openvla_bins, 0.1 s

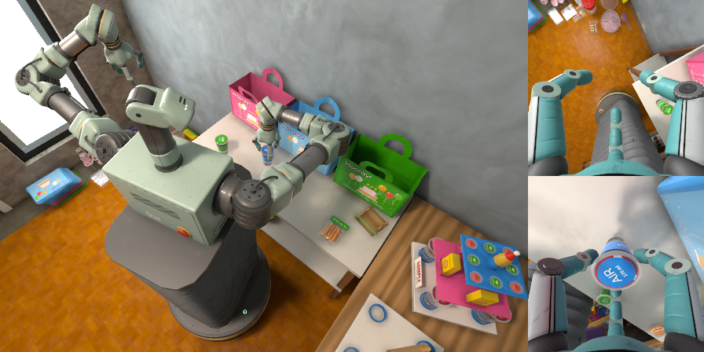R 17 -109 1229, 1 57 82, 93 29 -21, 54, tips 0 -35 146, 30 17 147, -31 18 146. L -506 -394 1076, -6 29 95, 65 -72 26, 71, tips 0 44 146, 38 -22 147, -38 -22 146. Base. Camera 1033, 0 -57 -82

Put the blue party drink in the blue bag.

129 126 125 128 128 128 68 128 130 128 126 127 127 130 127 127 128 128 128 128 128 128 128 128 128 128 128 128 128 128 128 128 128 128 128
